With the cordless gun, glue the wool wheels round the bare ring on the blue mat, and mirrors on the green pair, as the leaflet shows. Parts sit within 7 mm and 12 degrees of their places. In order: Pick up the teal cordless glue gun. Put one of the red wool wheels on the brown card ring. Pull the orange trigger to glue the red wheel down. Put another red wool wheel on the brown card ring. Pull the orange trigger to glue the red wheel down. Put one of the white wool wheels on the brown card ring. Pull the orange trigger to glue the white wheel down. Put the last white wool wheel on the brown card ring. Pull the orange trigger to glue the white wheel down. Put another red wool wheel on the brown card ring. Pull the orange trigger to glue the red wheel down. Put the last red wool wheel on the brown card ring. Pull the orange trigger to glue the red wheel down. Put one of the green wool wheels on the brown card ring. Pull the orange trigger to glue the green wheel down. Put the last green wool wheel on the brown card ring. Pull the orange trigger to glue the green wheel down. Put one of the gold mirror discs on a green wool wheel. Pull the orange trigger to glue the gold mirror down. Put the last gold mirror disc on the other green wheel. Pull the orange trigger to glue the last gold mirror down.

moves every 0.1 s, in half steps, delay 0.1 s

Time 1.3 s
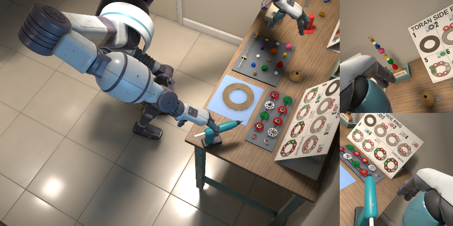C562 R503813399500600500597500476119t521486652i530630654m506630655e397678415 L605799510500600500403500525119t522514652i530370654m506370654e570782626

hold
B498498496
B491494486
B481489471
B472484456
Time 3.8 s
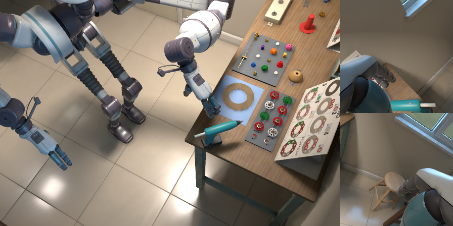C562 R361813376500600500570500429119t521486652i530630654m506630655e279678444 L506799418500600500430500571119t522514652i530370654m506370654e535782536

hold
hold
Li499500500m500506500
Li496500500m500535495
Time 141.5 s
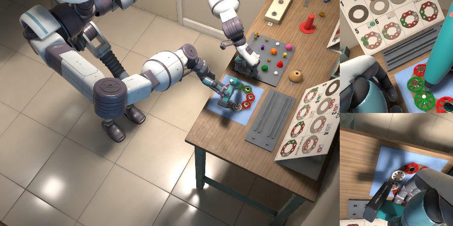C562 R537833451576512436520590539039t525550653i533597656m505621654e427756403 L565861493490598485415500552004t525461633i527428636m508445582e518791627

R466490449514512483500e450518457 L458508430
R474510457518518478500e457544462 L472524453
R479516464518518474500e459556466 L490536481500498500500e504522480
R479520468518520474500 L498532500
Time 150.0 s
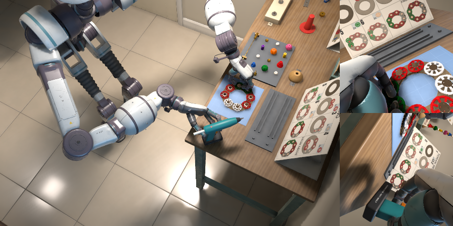C562 R513849409532519407594505534039t526549653i534596656m505621654e383808382 L558867481491599485414500552014t524467633i526419635m508446591e521803617

L500498500t500501500i499497500
L500494500t500505500i499494500
L498486500t500509500i499492500
L492478497502496498500t500508501i499493501
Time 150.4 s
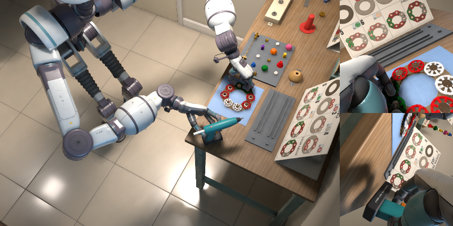C562 R513849409532519407594505534039t526549653i534596656m505621654e383808382 L558867481491599485414500552021t524470633i525413635m508446593e521802618

L485474493506490497500t500504500i499496500
L468478481509482495500
L452486472511478493500
L439498464513474491500
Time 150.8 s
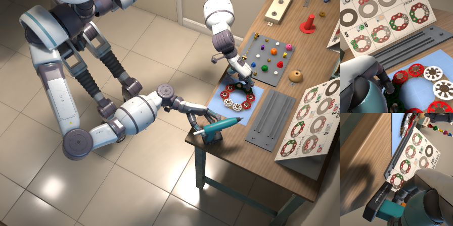C562 R513848409532519407594505534039t526549653i534596656m505621654e383808382 L555862480494599488411500546029t524476634i524407635m508446593e522804614

L433504462515472489500
L439514464515476489500e508556412
L450520471513480491500
L471528485
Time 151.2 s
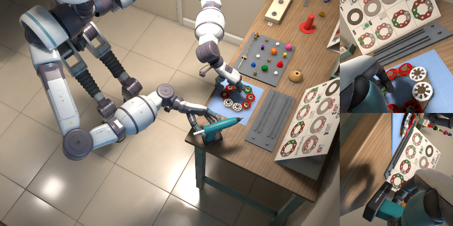C562 R513849409532519407594505534039t526549653i534596656m505621654e383808382 L542864472502600497404503528029t524476633i524407635m508446593e524818596

L488532495
L500524502
hold
hold
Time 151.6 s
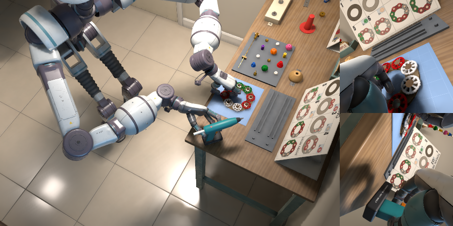C562 R513849409532519407594505534039t526549653i534596656m505621654e383808382 L540869471504600499403504525029t524476633i524407635m508446593e523821594

hold
Lt500497500i500504500
Lt500494500i501507500
Lt500491500i501510500
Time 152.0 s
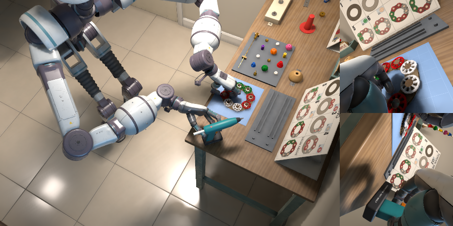C562 R513849409532519407594505534039t526549653i534596656m505621654e383808382 L540869471504600499403504525028t524476633i524408635m508446593e523821594

Lt500495500i501505500
Lt500501500i500501500
Lt500501499i500502499m500500499
Lt500499498i500503498m500500496
hold
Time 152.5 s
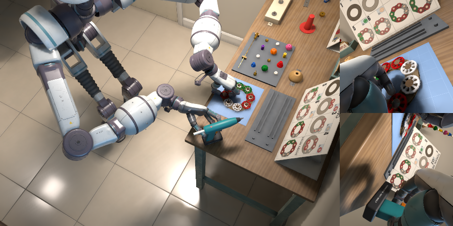C562 R513849409532519407594505534039t526549653i534596656m505621654e383808382 L540869471504600499403504525021t524472633i525415635m508446592e523821594

Lt501496499i501504499m500500496
L498496500i501505499m500500496
L500494500t501496499i501506499m500500496
L500492500t500495498i501507498m500500496
